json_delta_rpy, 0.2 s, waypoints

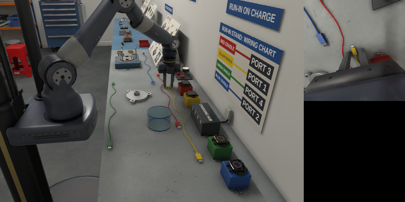R 534 265 868, -1 0 -100, 100 -2 -1, 27. Base. Camera 305 -851 1379, 11 87 -47, 99 -13 0

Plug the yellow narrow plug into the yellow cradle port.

{"arm": {"position": {"x": -0.3, "y": 0.1, "z": -5.0}, "rotation": {"roll": 0.2, "pitch": 0.0, "yaw": 0.4}}, "base": {"forward": 0.4, "left": -0.5, "turn_left": 0.0}}
